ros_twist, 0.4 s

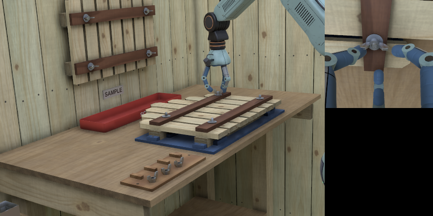R 470 -238 88, 0 0 -100, 82 -57 0, 46, tips 0 -30 147, 27 15 147, -27 15 146. Base. Camera -211 1445 467, 47 -85 -24, -88 -47 -6

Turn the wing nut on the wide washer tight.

twist: {linear: {x: -0.001, y: 0.000, z: 0.000}, angular: {x: 0.00, y: 0.01, z: -0.11}}
gripper: {position: 0.047}
thumb: {thumb_x: 0.000, thumb_y: 0.000, thumb_z: 0.000}
index: {index_x: 0.000, index_y: 0.000, index_z: 0.000}
middle: {middle_x: 0.000, middle_y: 0.000, middle_z: 0.000}
cmd_vel: {linear: {x: 0.000, y: 0.000}, angular: {z: 0.000}}
